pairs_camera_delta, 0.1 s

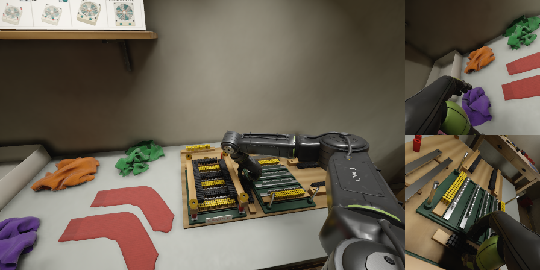R 191 187 677, -7 84 53, 100 4 8, 28, tips 15 25 124, 23 69 125, 6 69 125, -10 40 66, -21 39 60. L -475 191 309, 0 84 54, 50 47 -73, 96, tips 15 12 123, 21 -106 124, 4 -106 125, -13 -107 122, -28 -104 102. Base. Camera 591, 0 -84 -54

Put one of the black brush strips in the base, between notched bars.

R: position x=+0 y=+12 z=+7 rotation rx=+0.1 ry=+0.0 rz=+0.0 grip=+1 thumb thumb_x=+0 thumb_y=-1 thumb_z=+0 index index_x=+0 index_y=+0 index_z=+0 middle middle_x=+0 middle_y=+0 middle_z=+0 ring ring_x=+0 ring_y=+0 ring_z=+0 little little_x=+0 little_y=+0 little_z=+0 | L: position x=+0 y=+0 z=+0 | base forward=+0 left=+0 turn_left=+0.0
